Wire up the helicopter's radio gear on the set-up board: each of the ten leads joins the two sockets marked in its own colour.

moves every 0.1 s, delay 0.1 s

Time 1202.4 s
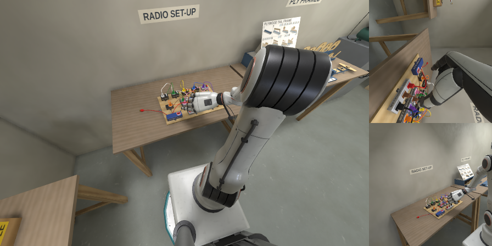C554 R512643394465565567409491461075t522501677i521632681m509562605r486557594l470555585e537530293

R466478493498509500500t500511500
R458483496495512502500t500511500i500496499
R454487499492514504500t500509500i500490500
R454492501490515506500t500508499i500490500
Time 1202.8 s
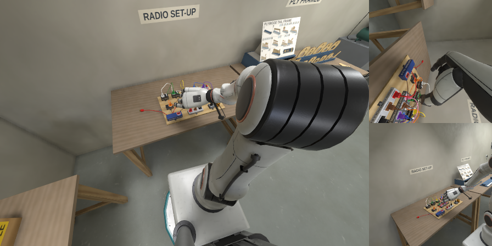C554 R499635393474568569404490474063t522512677i521630678m509562605r486557594l470555585e532528280

R455494503490516507500t500508495i500490500
R457496503489517507500t500509490i500490497
R458497504488518508500t500509485i500489491
R459497505488519509500t500504490i501488483
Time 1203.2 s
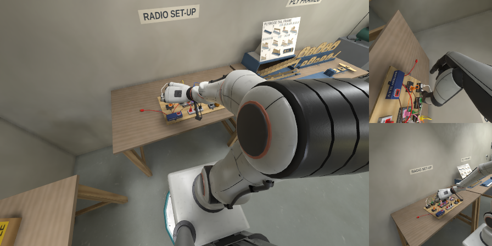C554 R479633393486578561402480502044t522523672i521615678m509562605r486557594l470555585e531528273

R460499506488519509500t501504490i502489482
R461500507488520509500t502508492i502490488
R461501508488521509500t502514494i502490496
R461502509487522509500t501510497i501494499
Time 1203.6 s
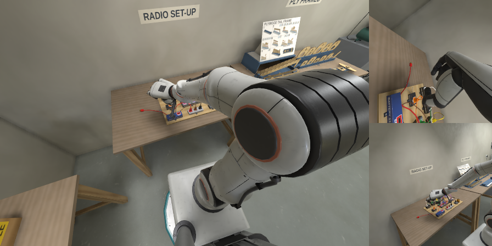C554 R460634396493589546413472540024t524534656i524597657m509562605r486557594l470555585e529528278

R463505511487522508500i500495500
R463507513487523508500i500496500
R464508515487525508500t500501500
R467510518488525507500
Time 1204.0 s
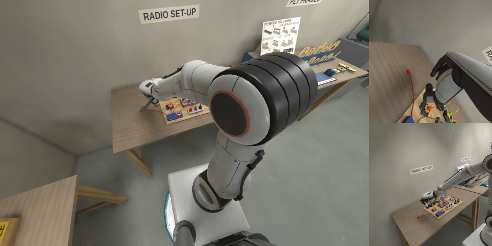C554 R445638398495595530433475569014t524542654i524592657m509562605r486557594l470555585e523529287

R470512520490524506500t500498500
R474516521491522505500t501502499i501495498m500500499r500500498l500500499
R477520520492521505500t500501500i500499499m500500501r499500500l500500499
R482526519493520504500t500503500i500497499m500501500r500500499
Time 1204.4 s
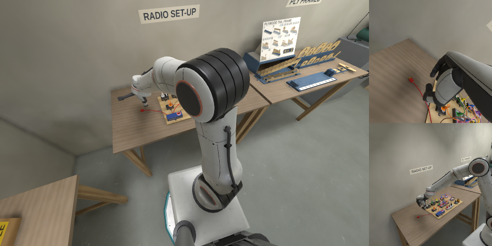C554 R430645406495599512468487594011t525542654i525588656m509561605r486557593l470555584e507536303

R487530518494518503500t501506498i501495498m500500496r500501497l500501497
R498534514494515500500t500501500i500499500m500501500r500500501l500500501
R509535510495510498500t500499501i500502501m500500502
R513529506497506498500
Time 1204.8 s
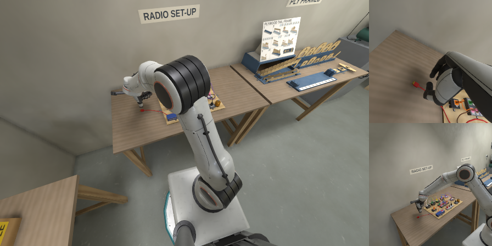C554 R426659412495600502493497600007t525546653i525586655m509562603r486557593l469556584e497545313

R511520503499503499500
R507509500500501499500
R503502499
hold
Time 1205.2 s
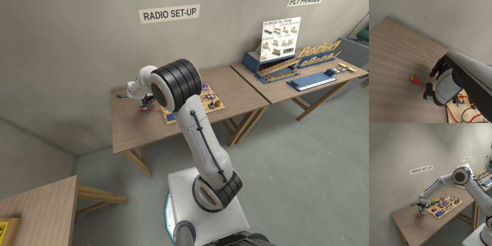C554 R430667413497600500497500600010t525544655i525589656m509562605r486557594l469555585e496546315

hold
R490504498
R480509496500499500500
R481514496
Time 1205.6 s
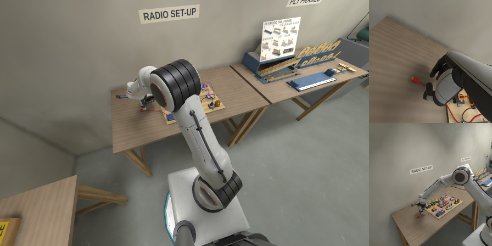C554 R426669413497600500496500600010t525544655i525589656m509562605r486557594l469555585e493549316

R488515497
R492516498
R496516499
R499513499
